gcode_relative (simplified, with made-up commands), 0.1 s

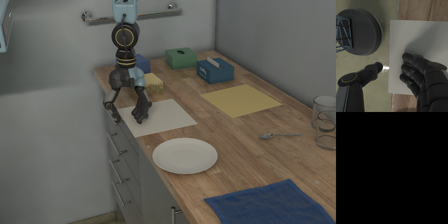R 495 1 26, -5 -1 -100, 100 8 -5, 46, tips 0 -35 175, 30 33 178, 0 34 178, -30 33 178. Camera 293 -1194 638, 25 86 -45, 96 -29 -2

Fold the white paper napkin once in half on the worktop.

G91 G1 X-0.6 Y-0.5 Z0.0 A0.0 B0.0 C0.0 S45.2
M100 (middle) 0.0 -1.2 -0.5
